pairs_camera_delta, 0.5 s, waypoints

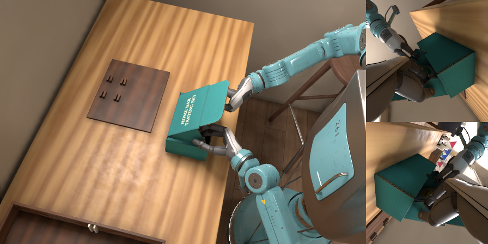R 77 -75 1076, -96 -11 27, -24 83 -51, 4, tips 15 33 123, 21 46 124, 4 58 124. L 43 48 1002, -96 -9 28, -23 83 -51, 7, tips 15 -37 124, 21 -58 125, 5 -59 124. Base. Camera 997, 7 -51 -86

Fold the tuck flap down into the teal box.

R: position x=-1 y=+0 z=+0 rotation rx=+0.0 ry=+0.1 rz=-0.1 grip=-4 thumb thumb_x=+1 thumb_y=+10 thumb_z=-3 index index_x=-1 index_y=-7 index_z=-3 middle middle_x=+0 middle_y=+1 middle_z=+0 | L: position x=+18 y=+2 z=-6 grip=+24 thumb thumb_x=+1 thumb_y=+15 thumb_z=+1 index index_x=+0 index_y=-14 index_z=+1 middle middle_x=+0 middle_y=-13 middle_z=+1 | base forward=+0 left=+0 turn_left=+0.0
